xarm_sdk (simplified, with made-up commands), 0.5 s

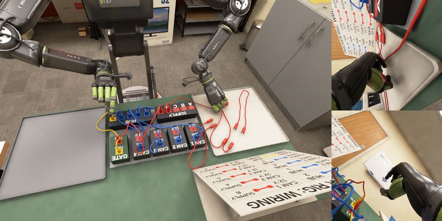R 532 -75 188, 91 -7 -40, 41 29 87, 19, tips 15 23 124, 15 70 125, 6 44 75, -10 40 66, -22 39 59. L 458 414 11, 12 68 -73, -99 17 0, 14, tips 17 -27 107, 18 -67 108, 6 -44 74, -10 -40 66, -21 -39 59. Base. Camera 848 23 625, -54 16 -82, 21 98 5
right.set_servo_cartesian([531.9, -75.0, 188.3, 115.1, 17.1, 93.1])
right.set_gripper_position(170)
right.move_thumb(15.1, 22.7, 124.4)
right.move_index(15.4, 69.8, 125.1)
right.move_middle(6.0, 43.8, 74.5)
right.move_ring(-9.5, 40.3, 65.6)
right.move_little(-21.7, 39.4, 59.5)
left.set_servo_cartesian([458.5, 413.8, 11.0, -180.0, 43.3, -99.7])
left.set_gripper_position(123)
left.move_thumb(17.0, -26.6, 106.6)
left.move_index(17.6, -67.2, 107.9)
left.move_middle(5.9, -43.7, 74.1)
left.move_ring(-10.0, -39.7, 66.4)
left.move_little(-21.2, -38.8, 59.3)
base.move(0.0, 0.0, 0.0)

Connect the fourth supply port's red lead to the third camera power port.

right.set_servo_cartesian([531.8, -75.1, 188.3, 115.1, 17.1, 93.1])
right.set_gripper_position(167)
right.move_thumb(15.2, 22.6, 124.0)
right.move_index(14.9, 70.0, 125.0)
right.move_middle(5.9, 43.0, 74.6)
right.move_ring(-9.5, 39.9, 65.5)
right.move_little(-21.5, 39.3, 59.5)
left.set_servo_cartesian([458.0, 413.1, 21.7, -179.9, 43.3, -99.7])
left.set_gripper_position(125)
left.move_thumb(16.8, -26.7, 106.6)
left.move_index(18.3, -66.6, 107.7)
left.move_middle(5.7, -43.9, 74.0)
left.move_ring(-10.1, -39.8, 66.6)
left.move_little(-20.7, -38.9, 59.0)
base.move(0.1, -0.1, 0.0)
